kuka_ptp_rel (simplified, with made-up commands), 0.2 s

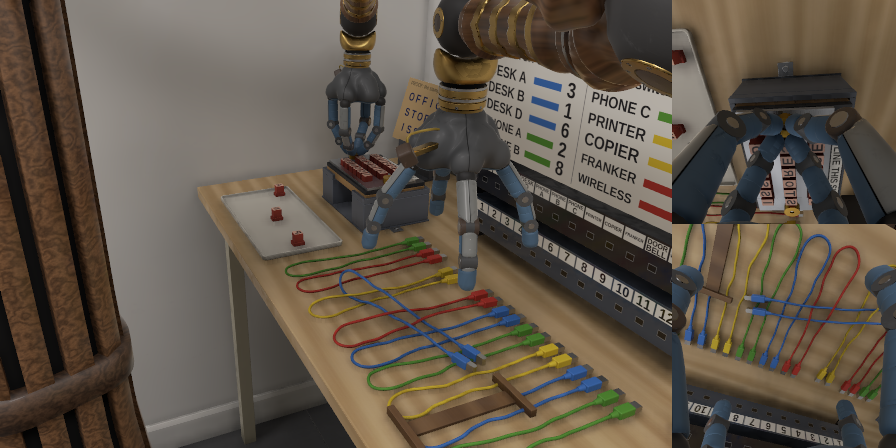R joints 90 76 -119 143 58 -85 11, 364 -343 178, 0 0 -100, 67 74 0, 195, tips 0 -110 179, 110 0 179, 0 110 179, -110 0 179. L joints -49 84 115 91 -83 -67 156, 681 160 121, -4 -2 -100, 93 37 -5, 9, tips 0 16 178, 15 0 178, 0 -13 177, -15 0 178. Torso joints 472. Camera -273 -792 550, 62 66 -42, 73 -69 0

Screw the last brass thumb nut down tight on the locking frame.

L: PTP_REL {A1 0.00, A2 -0.08, A3 -0.03, A4 -0.10, A5 -0.02, A6 0.09, A7 0.50}
L: GRIP(5.2)
